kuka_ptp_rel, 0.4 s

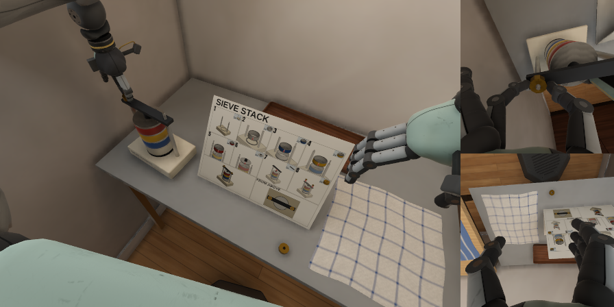R joints 153 45 -116 136 -73 44 102, 355 -197 394, 1 0 -100, 24 97 0, 112, tips 0 -65 145, 23 64 147, 0 64 147, -23 64 147. L joints 115 47 -123 63 -84 22 156, 601 477 257, 0 -1 -100, -59 -81 1, 26, tips 0 24 145, 23 -101 130, 0 -19 146, -23 -102 130. Torso joints 751. Base. Camera 127 18 690, 59 14 -80, 24 -97 0

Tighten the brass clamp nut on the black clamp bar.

R: PTP_REL {A1 0.09, A2 0.00, A3 0.01, A4 -0.10, A5 -0.09, A6 0.13, A7 -0.12}
R: GRIP(112.3)
L: PTP_REL {A1 2.60, A2 -1.08, A3 -5.50, A4 1.34, A5 3.04, A6 3.32, A7 -28.32}
L: GRIP(8.7)
L: SET_thumb({thumb_x 0.0, thumb_y -8.2, thumb_z -3.0})
L: SET_index({index_x 0.0, index_y 7.7, index_z 6.3})
L: SET_middle({middle_x 0.0, middle_y 11.0, middle_z -4.5})
L: SET_ring({ring_x 0.0, ring_y 7.5, ring_z 5.8})
SET_torso({t1 -0.9})
